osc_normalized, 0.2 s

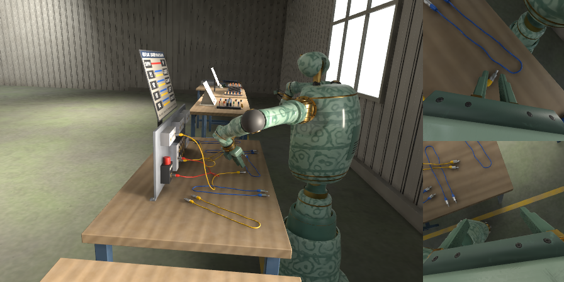R 387 -324 1068, 38 15 -91, 38 -93 1, 110. L 320 287 912, -22 -54 -81, -93 36 1, 24. Base. Camera -351 1580 1429, 53 -81 -27, -83 -56 4

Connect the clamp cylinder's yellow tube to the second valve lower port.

[0.000, 0.000, 0.000, 0.000, 0.000, 0.000, -1.00, -0.002, -0.005, -0.070, 0.000, 0.000, 0.000, 0.37, 0.000, 0.000, 0.000]
